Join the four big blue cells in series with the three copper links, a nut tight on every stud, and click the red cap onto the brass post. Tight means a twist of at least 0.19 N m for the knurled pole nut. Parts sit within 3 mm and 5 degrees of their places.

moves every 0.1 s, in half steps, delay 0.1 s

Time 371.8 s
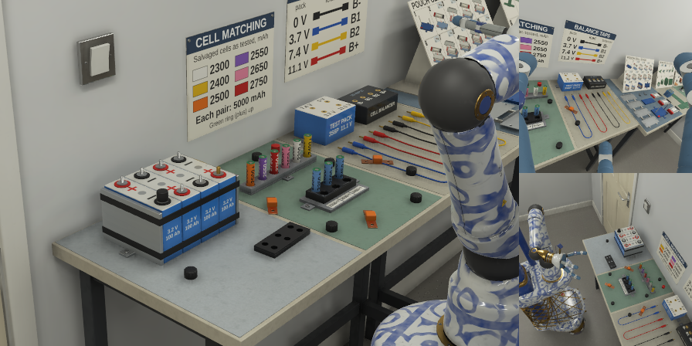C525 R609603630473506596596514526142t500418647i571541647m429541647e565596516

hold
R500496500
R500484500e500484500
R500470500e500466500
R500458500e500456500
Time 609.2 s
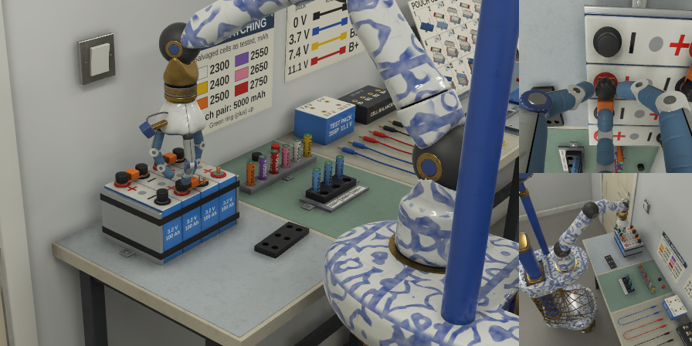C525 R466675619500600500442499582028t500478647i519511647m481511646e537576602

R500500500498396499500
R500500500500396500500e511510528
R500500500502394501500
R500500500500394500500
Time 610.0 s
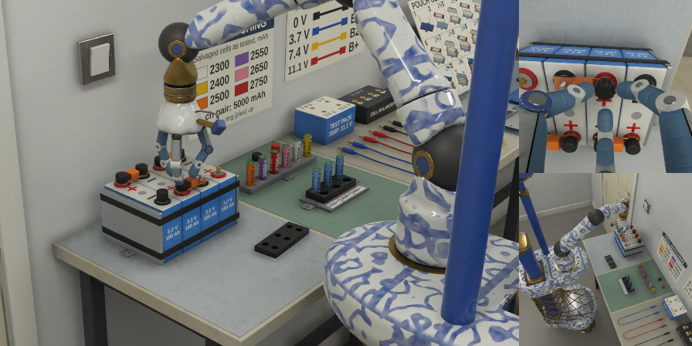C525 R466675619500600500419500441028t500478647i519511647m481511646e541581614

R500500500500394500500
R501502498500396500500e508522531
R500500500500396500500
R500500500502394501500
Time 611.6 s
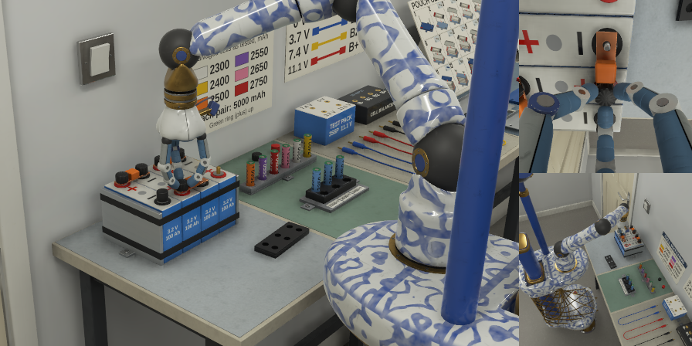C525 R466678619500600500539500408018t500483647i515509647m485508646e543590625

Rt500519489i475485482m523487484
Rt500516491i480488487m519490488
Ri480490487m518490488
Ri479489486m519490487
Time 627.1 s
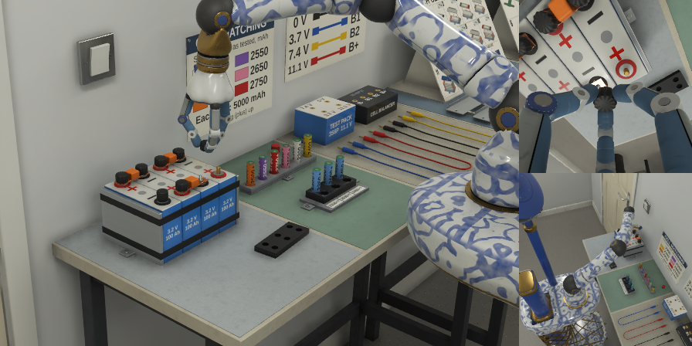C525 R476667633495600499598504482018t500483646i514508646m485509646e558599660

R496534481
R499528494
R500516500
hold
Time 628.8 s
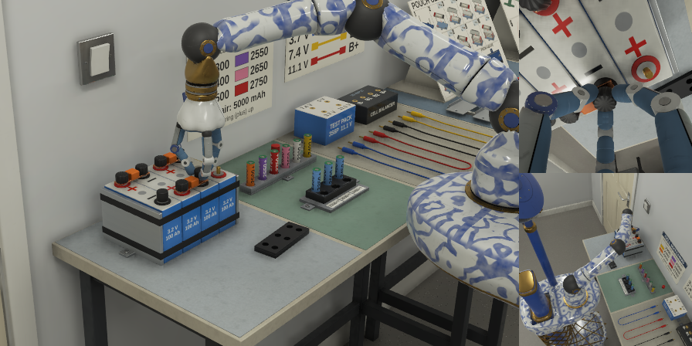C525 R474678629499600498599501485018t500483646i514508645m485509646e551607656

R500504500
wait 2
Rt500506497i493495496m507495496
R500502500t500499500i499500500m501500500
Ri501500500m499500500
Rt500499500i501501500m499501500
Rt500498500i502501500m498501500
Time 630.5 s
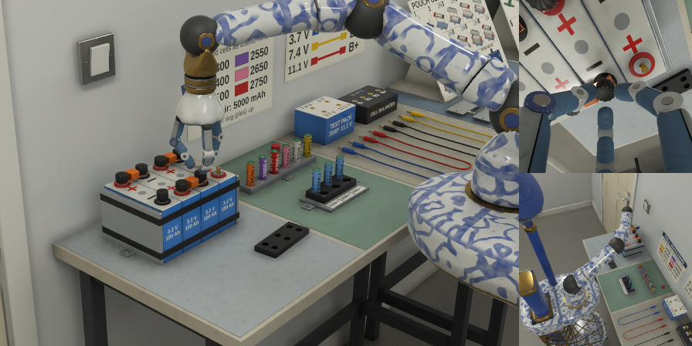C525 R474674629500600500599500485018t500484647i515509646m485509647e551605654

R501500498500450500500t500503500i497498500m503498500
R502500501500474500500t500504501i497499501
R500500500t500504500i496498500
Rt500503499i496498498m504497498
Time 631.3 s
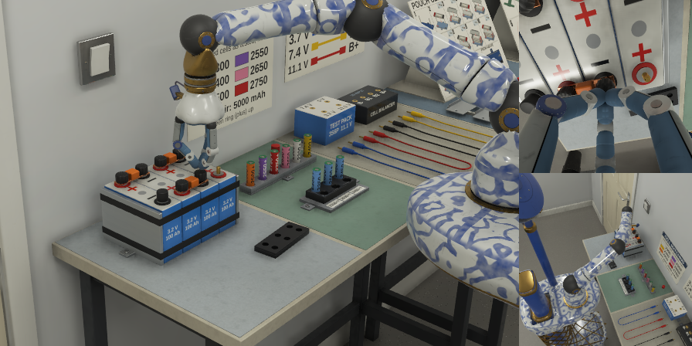C525 R474675629500600500599500513001t500491645i507504644m493504645e550608655

R500510500500568500500t500502499i498499499m503499499
R503508499501598498500t500505498i493496496m507496496
R502510501499608497500t500507497i491495495m509495495
R502510501498608499500m508495495
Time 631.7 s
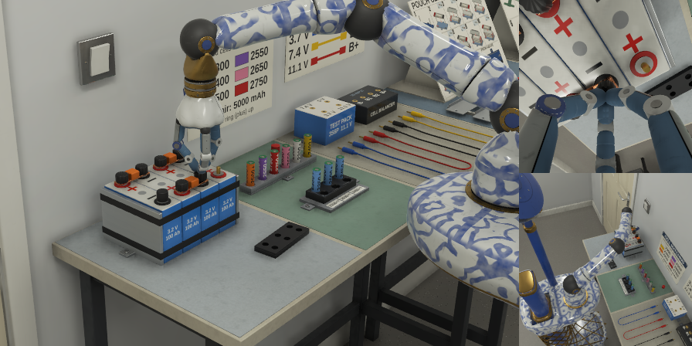C525 R473676629499600500592501461000t500493644i507504644m494504644e551605653

R502508501500610500500t500506498e500492493
R503508499501610498500t500505498i493496496m507496496
R503508499499610497500
R503508499498610499500t500504499i494496497m506496497
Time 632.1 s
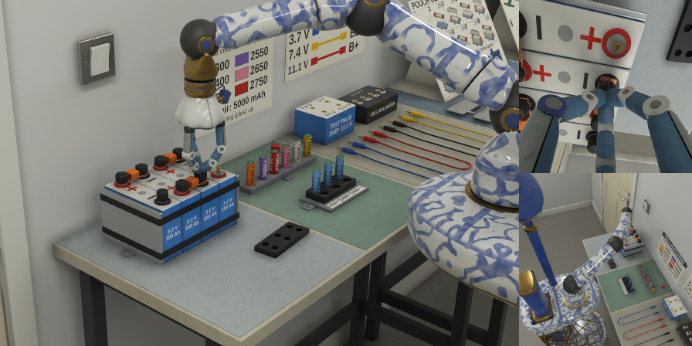C525 R473676629499600501536501407000t500493644i506504644m494504644e551602650

R501508498498608499500t500503499i495497497m505497497
R501508498498608499500
R501510498498610499500t500502499i496497498m504497498
R501510498498610499500e500494488
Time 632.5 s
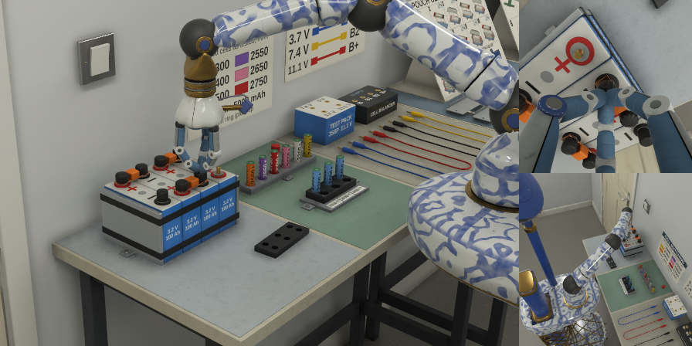C525 R473676629500600500467500406000t500493644i506504644m494504645e552600648

R499510497498610499500i497498498m503498498e499494487
R501510498500610500500e501492484
R499510497500610500500i496498498m504498498e499492483
R499508497498610499500t500503499i495497497m505497497
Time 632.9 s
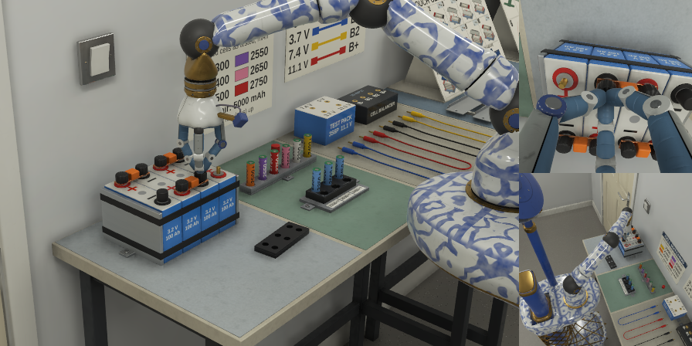C525 R474676630500600500409500460000t500493644i507504644m494504644e552597644

R499508497498608499500t500504499i494496497m506496497
R498508499500608500500m507496496
R498508499500610500500
R498510499500610500500m506496497
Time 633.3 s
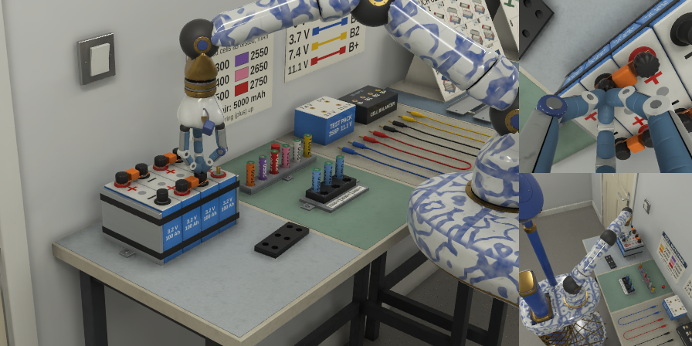C525 R474676629500600500412500547000t500493644i506504644m494504644e552595639

R497510498500610500500t500503499i495497498m505497498
R496510500500610500500t500502499i496497498m504497498
R497510501500610500500t500501500i497498499m503498499
R497510501502608501500t500501500i498499499m502498499e501496484
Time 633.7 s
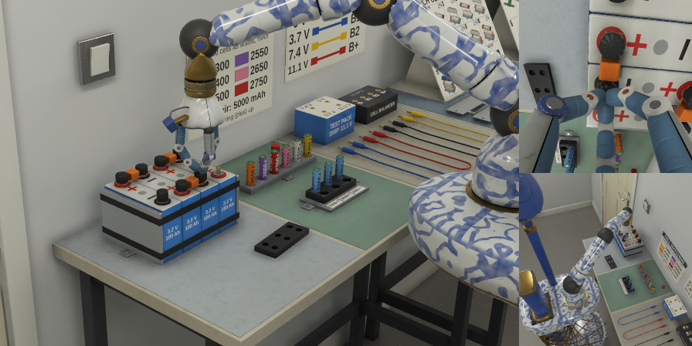C525 R474676629500600500464501593000t500493645i506504645m494504645e552594635

R497510501502608501500m502499499e500498486
R497510501500610500500t500500501i499499499m501499499
R497510501500610500500i499499500m501499500
R499510502500586500500t500499501i500499500
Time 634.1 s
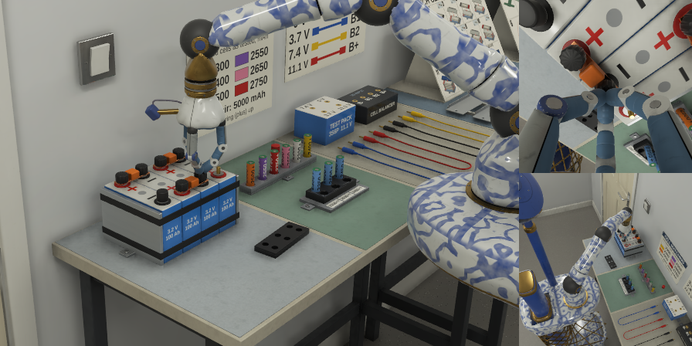C525 R474676629500600499552501586000t500493645i507505645m493504645e552593630

R499510502501542498500m501499500
R499510502501512498500m500499500
Rt500498501i500500501m499500501
Ri501500501
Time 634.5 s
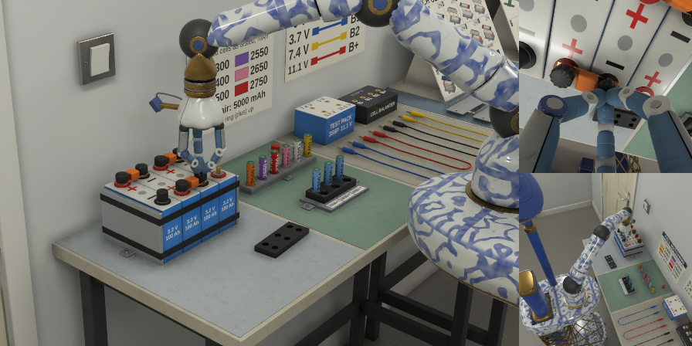C525 R474676629500600500574500568000t500493645i507504645m493504645e552593629

R498504503t500497501
R499494502t500496501i502501501m497501501
R499490502500476500500t500497501i502501501m498501501
R502490501500434500500t500499501
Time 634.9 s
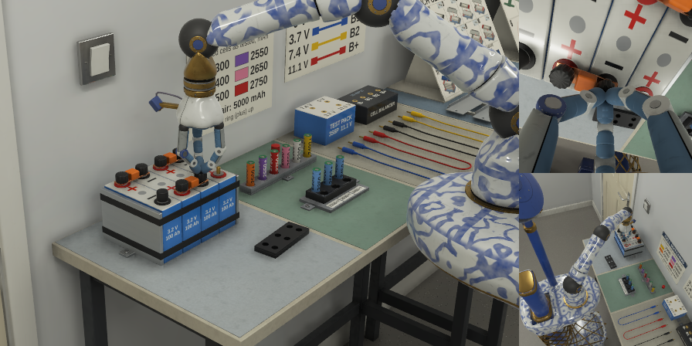C525 R473675629500600500572500569003t500490646i508505646m492504646e552592630

R502496501500404500500
R500500500500394500500
R500500500500392500500
R500498500500392500500
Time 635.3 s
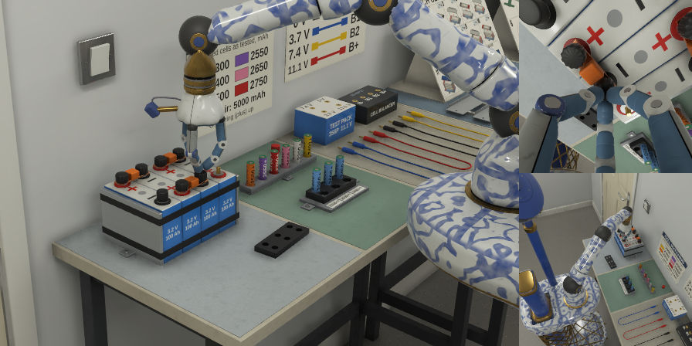C525 R473674629500600500521500598005t500489647i509505646m491505646e552593632

R500500500500390500500e500506526
R500500500500390500500
R501500503500392500500
R500500500500394500500
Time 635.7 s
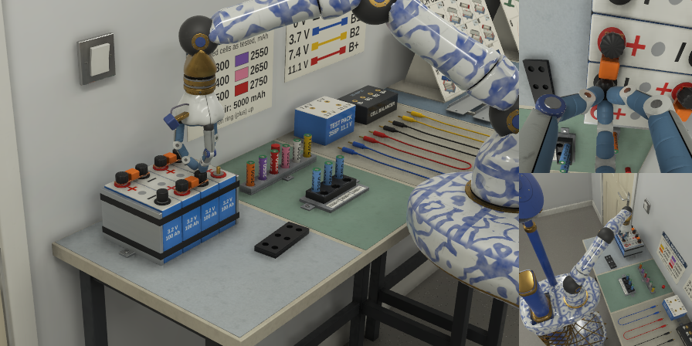C525 R473674629500600500435500576005t500489647i509505646m491505646e552594638

R500500500500392500500
R500500500500392500500
R500500500500392500500
R500500500500392500500e499514523
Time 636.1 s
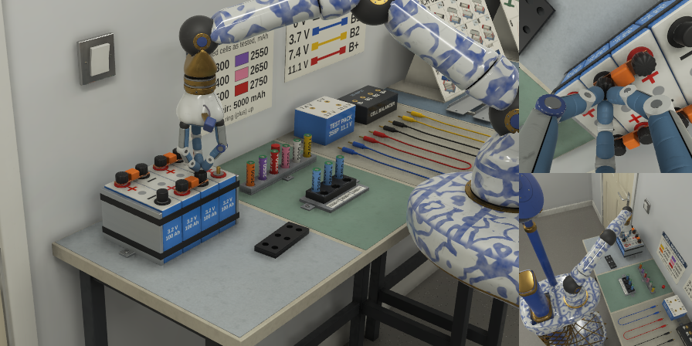C525 R473674629500600500401500515005t500489647i509505646m491505646e552595641

R500500500500392500500
R502500501500394500500
R501500498500392500500
R501500498501392498500
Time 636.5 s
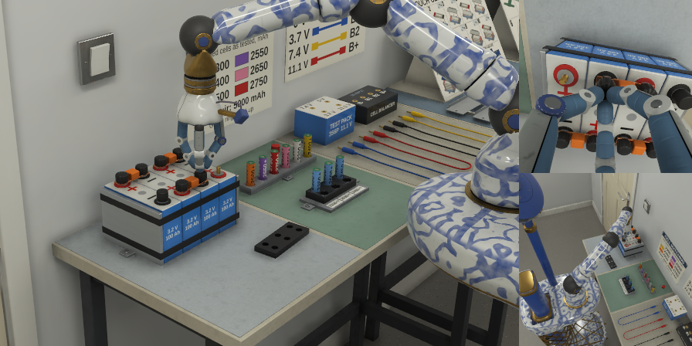C525 R473674629500600500421500439005t500489647i509505646m491505646e552597645

R500500500501392498500
R500500500500392500500
R500498500500392500500e500514519
R502500501500392500500
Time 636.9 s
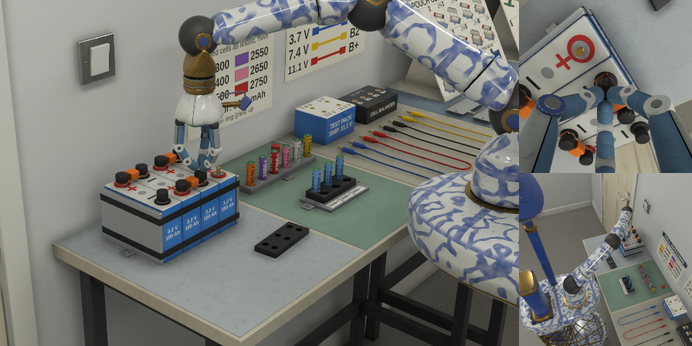C525 R473674629500600500490500401005t500489647i509505646m491505646e552600648

R500500500500394500500
R500500500500394500500
R500500500500392500500
R500500500500392500500e499518516
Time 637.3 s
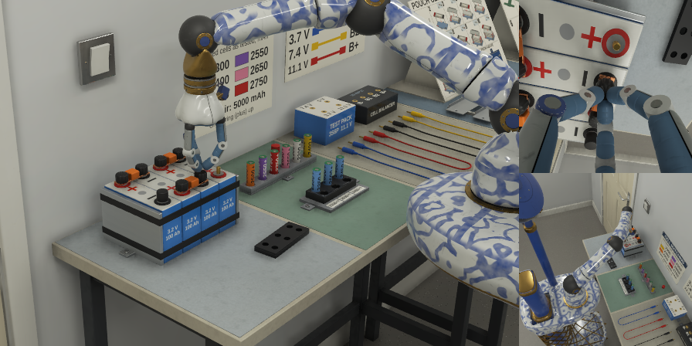C525 R473674629500600500572500431005t500489647i509505646m491505646e551604652

R500500500500392500500
R500500500500392500500
R501506498500416500500
R501516498499458502500
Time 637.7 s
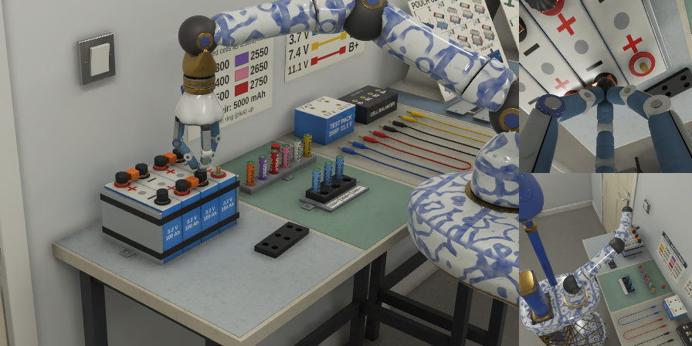C525 R473674629501600500600499502005t500489647i509505646m491505646e550607654

R500518500499514502500
R501512503500568500500
R499512502501598498500m499501501e500494493
R499512502501608498500i501502501e501494491
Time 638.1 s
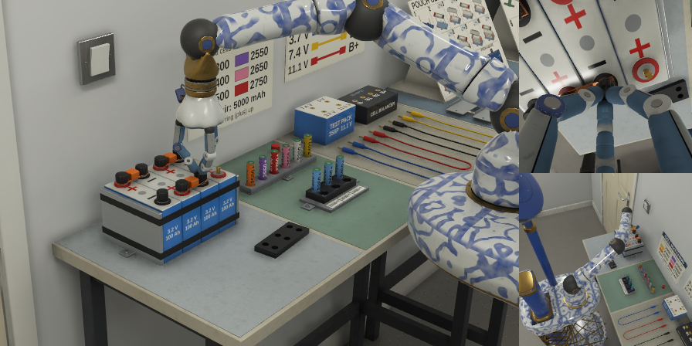C525 R474676629500600500598500481004t500489647i509504646m491504646e551606654

R499512502500612500500i501502502e501492491
R499512502500612500500m499502502
R501512503500610500500t500501499
R500512500498610499500m498502502
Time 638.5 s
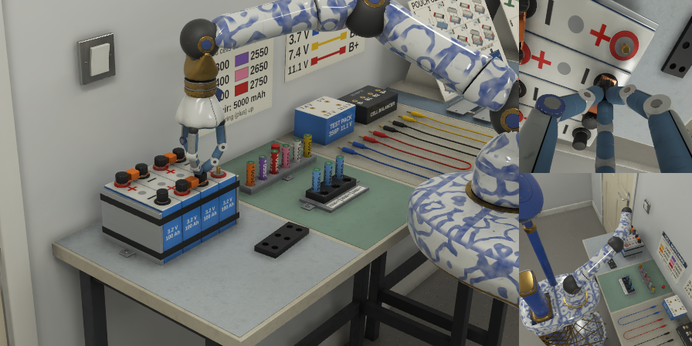C525 R473676629499600500554500416004t500489647i509504646m492505646e551603651

R500512500498612499500i502503502
R500512500499612497500
R500512500501610498500e499494487
R500512500501610498500i503504503
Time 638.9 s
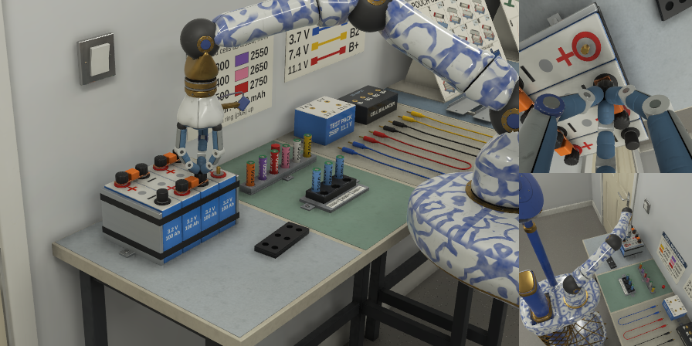C525 R474676629500600500486500401004t500489646i508504646m492505646e552600648

R499512502498610499500m497502503
R500512500498612499500t500501500i503505503
R500512500500612500500m496502503
R500512500501610498500
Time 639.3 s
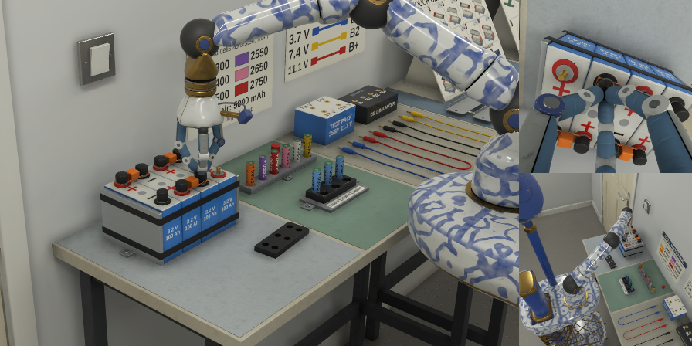C525 R474676629499600500413499450004t500489647i508504646m492505646e552597644

R500512500499610497500i504506503
R500512500498612499500t500501500m495501502
R500512500500612500500e499496487
R500512500500610500500
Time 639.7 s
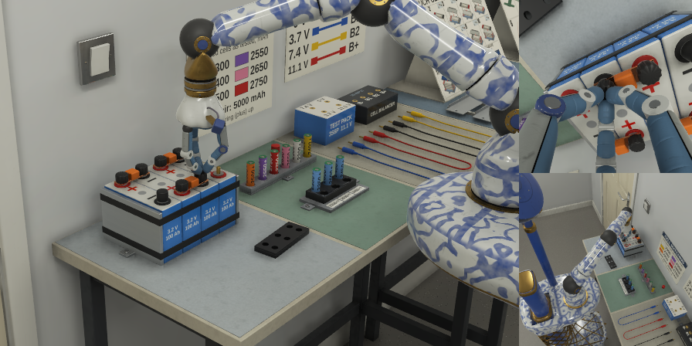C525 R474676629500600500402500518004t500489647i508504646m492506646e552595640

R499512502498610499500m494501503
R499512502498612499500i505506503
R499512502500612500500
R499512502500612500500
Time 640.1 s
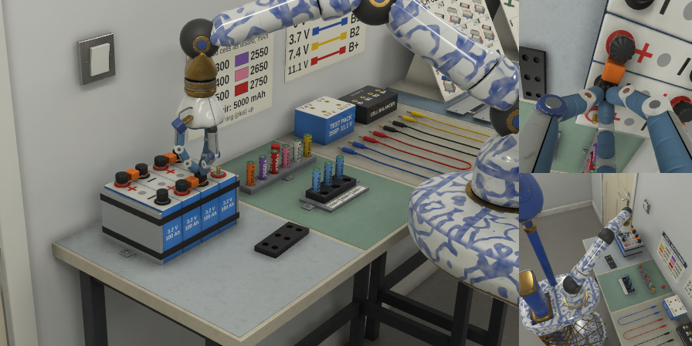C525 R474676629500600500445500584004t500490647i508505646m492506646e552594637

R499512502500610500500t500500499i506507503m493501503
R499512502498610499500
R499512502498610499500
R499512502501610498500
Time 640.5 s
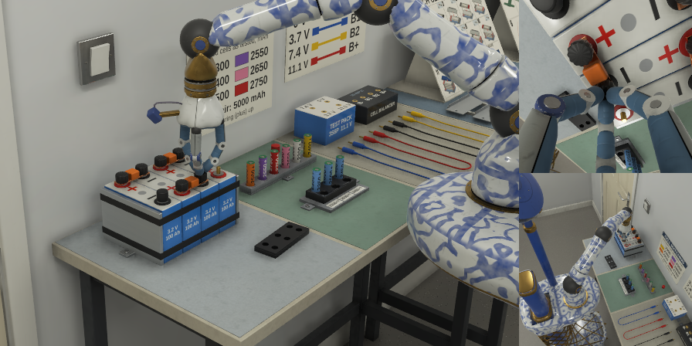C525 R473676629500600500533500595004t500489646i509505646m492505646e552593631

R499512502501588498500m492501503
R500512500500546500500
Rt500500501i506506504
Ri507506504
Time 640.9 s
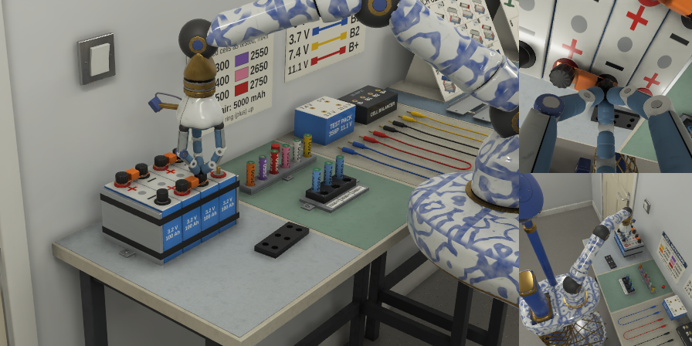C525 R473676629500600500574500568004t500489646i508505646m492505646e552592628

Rm492501504
R501506503
R501496503m491501504
R500492500500478500500i507506504e502498511
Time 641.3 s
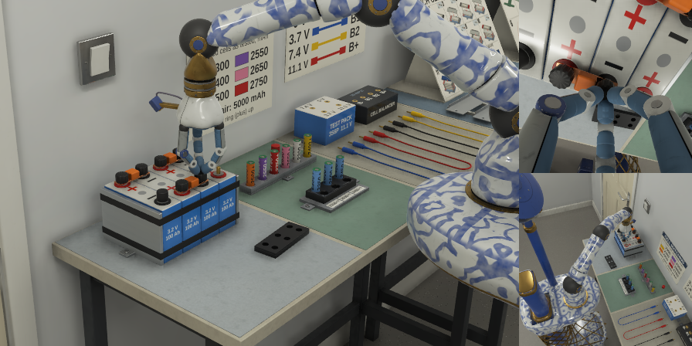C525 R473675629500600500574500568006t500489647i509506647m491505647e552592628

R500494500500434500500i504503502
R500496500500404500500i497496498m502500499
R500498500500394500500i495495497m506499497
R500498500500392500500m507499497
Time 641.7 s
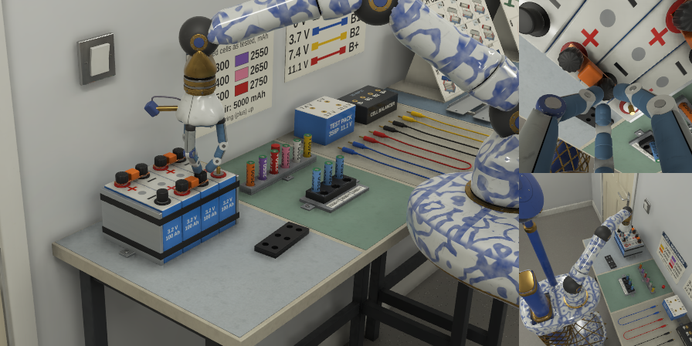C525 R473674629500600500530500595013t500489647i513509649m485506649e552592631

R501500503500392500500
R499500502500392500500
R500500500500392500500
R500500500500392500500e500508526
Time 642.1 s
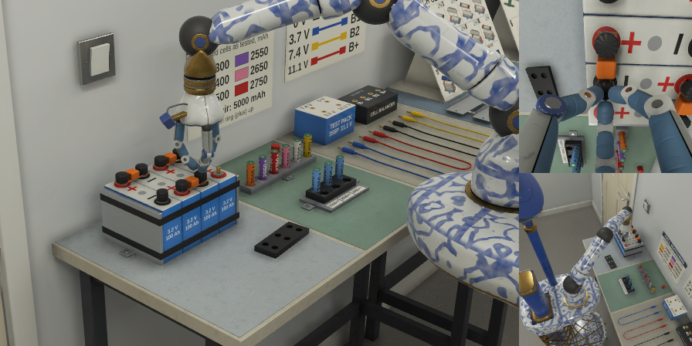C525 R473674629500600500452500587006t500489647i510506647m490505647e552593635

R500500500500392500500
R500500500500392500500
R501500498500392500500
R503500499500392500500
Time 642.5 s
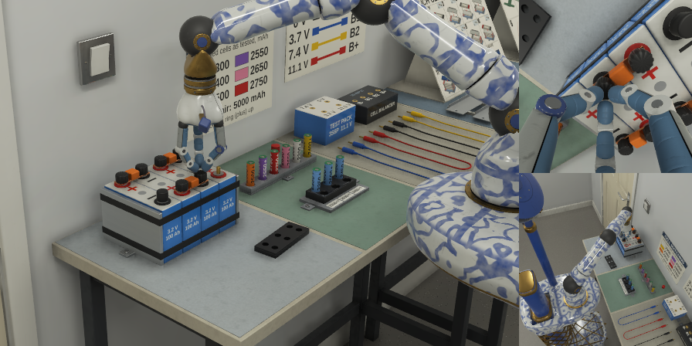C525 R473674629500600500401499515006t500489647i510506647m491505647e552595641

R500500500501392498500
R500500500501392498500
R500500500500392500500e498514522
R502500501500394500500
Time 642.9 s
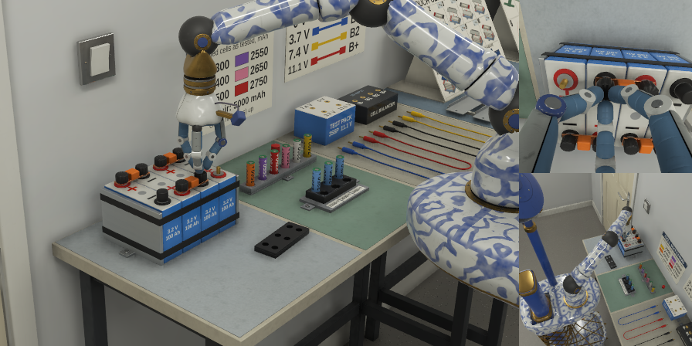C525 R474674629500600500421500439006t500489647i510506647m491505647e552597645

R500500500500394500500
R500500500500392500500
R500500500500392500500
R500500500500392500500
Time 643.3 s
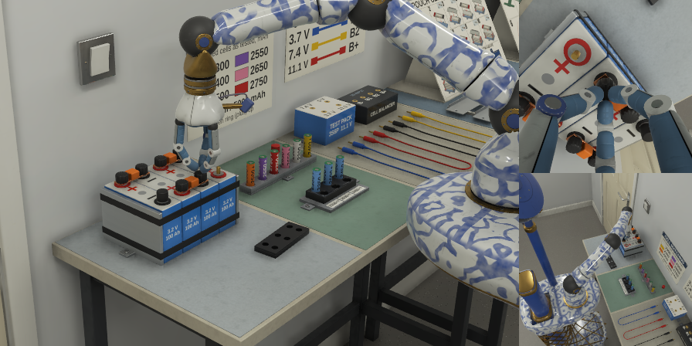C525 R474674629500600500489500401006t500489647i510506647m491505647e552600648

R500500500500392500500e496518517
R500500500500392500500
R500500500502392501500
R500500500502392501500
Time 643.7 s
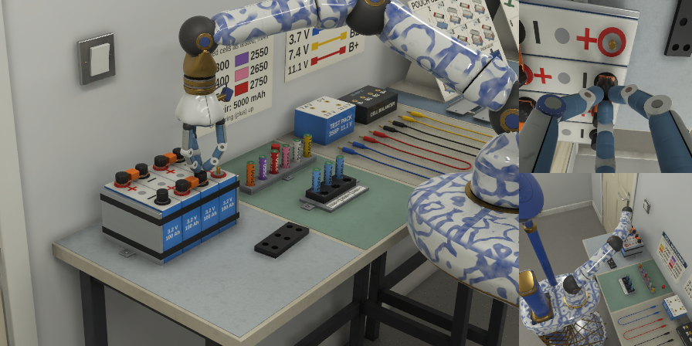C525 R473675629500600500565500424006t500489647i510506647m491505647e551603651

R501498498500392500500
R500500500500392500500e496518517
R502500501500392500500
R500506500500416500500
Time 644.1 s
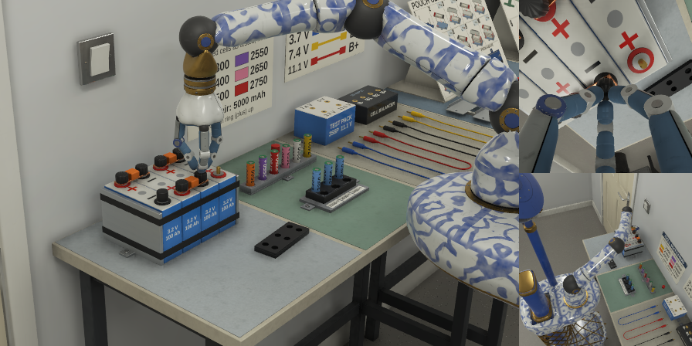C525 R473674629500600500600500495006t500489647i510506647m491505647e551606654

R500516500500460500500
R500518500500514500500
R500514500500566500500i500499500
R498512499500598500500
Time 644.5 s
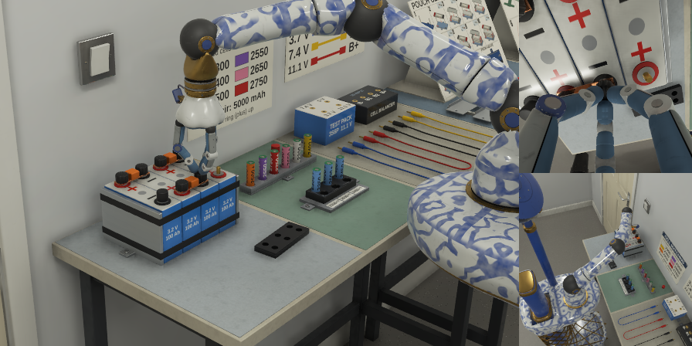C525 R474676629500600500600500500005t500489647i510505646m491505646e550607655

R498512499500610500500t500501499e503492492
R500512500500612500500i499501501m499501501e500494493
R500512500500612500500
R497512501498610499500
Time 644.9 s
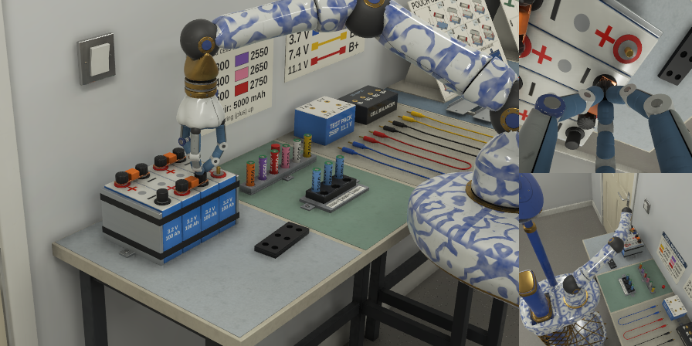C525 R474676629500600500570500428005t500489647i510504646m491505646e551604653

R497512501498610499500i499502502
R498512499500610500500m498501502
R497512501500612500500i500503502
R497512501500612500500
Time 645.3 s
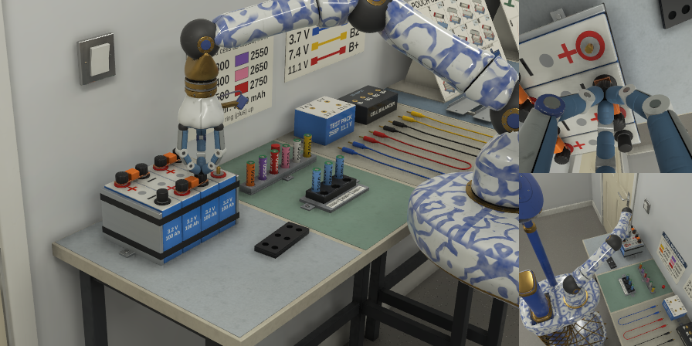C525 R474676629500600500497500400005t500489647i509504646m491505646e551601649

R497512501500612500500e499494487
R499512502500610500500
R499512502500610500500i500504502
R499514502501610498500
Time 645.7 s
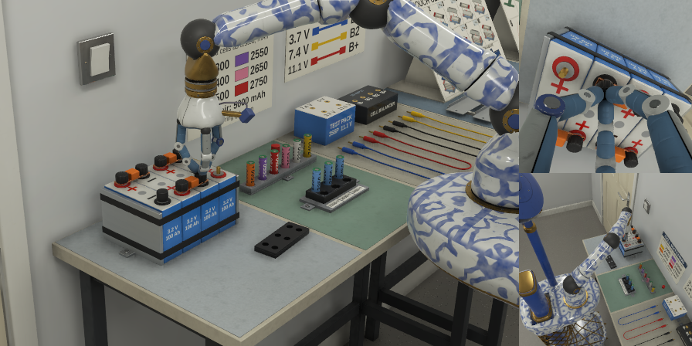C525 R474676629499600500419499441004t500489647i509504646m491505646e552598645

R498514503499610497500i501505501m497501501
R498514503498612499500
R499514502500612500500
R499512502500612500500i501505502m497500502
